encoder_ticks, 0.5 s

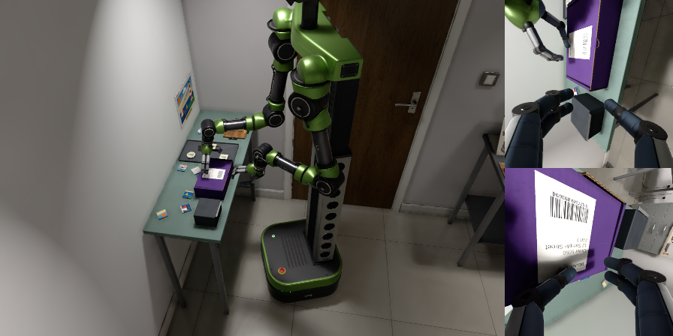R joints -2 1 91 -1 -82 -81, 521 -122 956, 22 63 -74, -2 77 64, 39, tips 0 -27 144, 12 30 147, -12 30 147. L joints -47 -25 118 -6 -83 28, 357 17 997, 74 -26 -62, -58 20 -79, 44, tips 0 31 146, 12 -30 147, -12 -30 147. Torso joints 821. Base. Camera 438 1363 2364, -8 -72 -69, -99 16 -4
2028,2063,3088,2039,1113,1125,39,0,-27,144,12,30,147,-12,30,147,1518,1766,3395,1985,1102,2361,44,0,31,146,12,-30,147,-12,-30,147,821,0,0,2048

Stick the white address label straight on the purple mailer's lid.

2078,2036,3223,2051,1005,1075,47,0,-33,146,12,30,146,-12,30,147,1517,1765,3397,1984,1102,2363,44,0,31,146,12,-31,147,-12,-30,147,821,0,0,2048
